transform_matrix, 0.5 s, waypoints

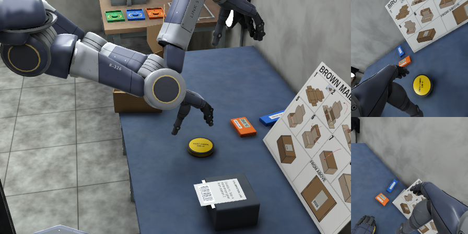R 603 -214 1183, 0 0 -100, 100 0 0, 96, tips 15 -12 123, 21 106 124, 4 106 125, -13 107 122, -28 103 103. L 501 -179 902, 0 0 -100, -100 0 0, 96, tips 15 12 123, 21 -106 124, 4 -106 125, -12 -107 122, -28 -105 102. Base. Camera 4 -1113 1638, 36 75 -55, 91 -42 0
right matrix: -0.004 1.000 0.000 0.603 1.000 0.004 0.001 -0.214 0.001 0.000 -1.000 1.183; gripper: 0.096; thumb: 0.015 -0.012 0.123; index: 0.021 0.106 0.124; middle: 0.004 0.106 0.125; ring: -0.013 0.107 0.122; little: -0.028 0.103 0.103
left matrix: -0.003 -1.000 0.005 0.501 -1.000 0.003 0.003 -0.179 -0.003 -0.005 -1.000 0.902; gripper: 0.096; thumb: 0.015 0.012 0.123; index: 0.021 -0.106 0.124; middle: 0.004 -0.106 0.125; ring: -0.012 -0.107 0.122; little: -0.028 -0.105 0.102
base: 0.000 0.000 0.000

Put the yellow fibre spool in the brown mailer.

right matrix: -0.004 1.000 0.000 0.602 1.000 0.004 0.000 -0.213 0.000 0.000 -1.000 1.183; ring: -0.013 0.106 0.122; little: -0.028 0.104 0.102
left matrix: -0.003 -1.000 0.005 0.500 -1.000 0.003 0.003 -0.178 -0.003 -0.005 -1.000 0.903; index: 0.021 -0.107 0.124; middle: 0.004 -0.107 0.125; little: -0.028 -0.104 0.102
base: 0.010 -0.027 0.027
